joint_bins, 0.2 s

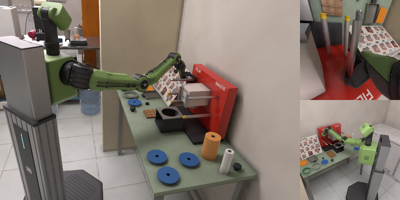R joints 69 20 48 -73 -110, 759 -462 264, 48 -81 -34, 45 56 -70, 21, tips 16 27 124, 24 61 125, 7 65 124, -10 43 56. Torso joints 583. Base. Camera -575 -957 775, 76 47 -44, 56 -83 8

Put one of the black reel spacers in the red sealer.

128 128 128 128 128 16 127 122 129 129 131 128 128 130 129 128 128 128 128 128 128 128
